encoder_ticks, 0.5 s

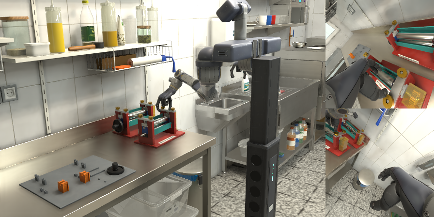R joints 99 52 -31 115 73 -115 -14, 282 -461 362, 0 0 -100, 100 1 0, 70, tips 15 4 124, 24 89 126, 6 89 125, -10 41 65, -22 39 59. L joints -52 62 40 44 -72 -95 85, 565 -21 192, 0 0 -100, -44 -90 0, 55, tips 14 -15 124, 24 -84 125, 6 -85 125, -10 -40 66, -22 -39 60. Torso joints 785. Base. Camera -820 1602 768, 63 -73 -26, -76 -65 -3
3173,2638,1693,3358,2883,735,1891,70,15,4,124,24,89,126,6,89,125,-10,41,65,-22,39,59,1456,2750,2504,2549,1228,962,3014,55,14,-15,124,24,-84,125,6,-85,125,-10,-40,66,-22,-39,60,785,0,0,2048

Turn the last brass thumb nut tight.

3174,2638,1693,3353,2882,736,1885,70,15,4,124,24,89,126,6,89,125,-10,41,65,-21,39,59,1466,2778,2498,2486,1226,966,3051,69,17,1,124,24,-85,125,6,-85,125,-10,-41,66,-21,-40,60,785,0,0,2048
